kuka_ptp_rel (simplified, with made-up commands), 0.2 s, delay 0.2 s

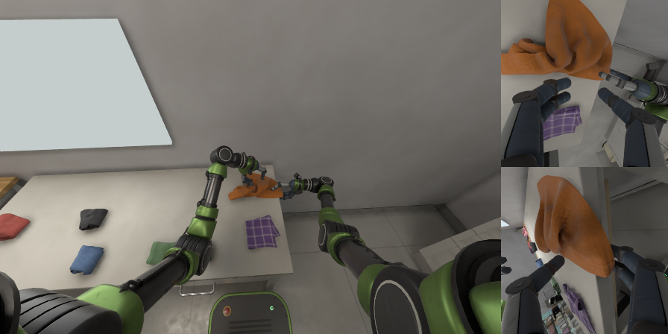R joints 19 30 43 89 -102 72, 614 -176 812, 9 79 -61, -7 -60 -79, 59, tips 0 -39 145, 12 38 147, -12 38 147. L joints -15 26 89 53 -83 123, 611 -58 938, 6 -34 -94, 15 -93 34, 40, tips 0 29 146, 12 -28 147, -12 -28 147. Torso joints 597. Base. Head -3 49. Camera 113 -5 1600, 66 -3 -75, -5 -100 0

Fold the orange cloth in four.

R: PTP_REL {A1 0.63, A2 -1.66, A3 2.88, A4 2.13, A5 0.73, A6 1.62}
R: GRIP(59.2)
L: GRIP(40.2)
